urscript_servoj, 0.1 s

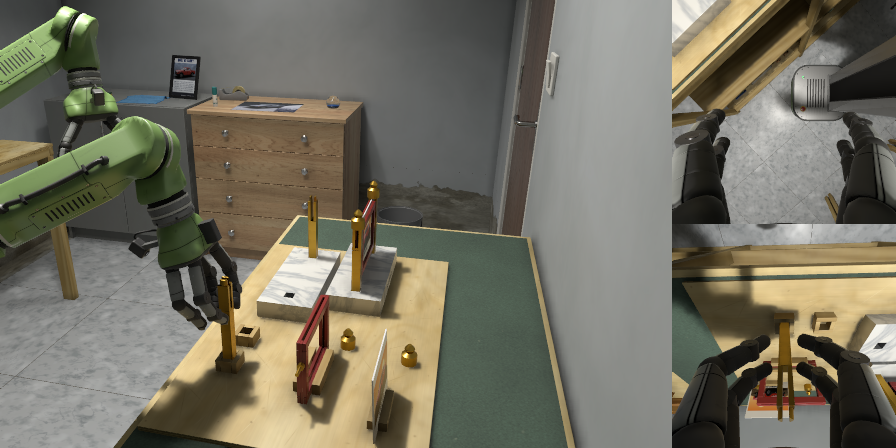R joints 8 -39 32 118 128 116 88, 342 -291 106, 23 -26 -94, 74 67 0, 29, tips 19 -22 147, 18 23 146, -18 22 146, -18 -22 146. L joints 1 -63 84 98 126 164 113, 305 128 223, -1 -30 -95, -100 2 0, 126, tips 18 74 147, 18 -74 147, -18 -74 147, -18 74 147. Torso joints 803. Base. Camera 58 -990 549, 54 75 -38, 82 -58 1
servoj([0.1373, -0.6879, 0.5539, 2.0631, 2.2365, 2.0229, 1.5427]) # right
rq_move(196) # right
set_thumb([0.019, -0.022, 0.147]) # right
set_index([0.018, 0.023, 0.146]) # right
set_middle([-0.018, 0.022, 0.146]) # right
set_ring([-0.018, -0.022, 0.146]) # right
servoj([0.0236, -1.1025, 1.4590, 1.7139, 2.1909, 2.8592, 1.9652]) # left
rq_move(0) # left
set_thumb([0.018, 0.074, 0.147]) # left
set_index([0.018, -0.074, 0.147]) # left
set_middle([-0.018, -0.074, 0.147]) # left
set_ring([-0.018, 0.074, 0.147]) # left
set_torso([0.803])
set_base([0.000, 0.000, 0.0000])

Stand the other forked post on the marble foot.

servoj([0.2088, -0.6193, 0.5296, 1.9963, 2.2891, 1.9662, 1.5154]) # right
rq_move(207) # right
set_thumb([0.019, -0.019, 0.146]) # right
set_index([0.018, 0.020, 0.145]) # right
set_middle([-0.018, 0.018, 0.145]) # right
set_ring([-0.018, -0.019, 0.145]) # right
servoj([0.0238, -1.1041, 1.4589, 1.7154, 2.1909, 2.8593, 1.9650]) # left
set_base([0.000, 0.000, -0.0001])
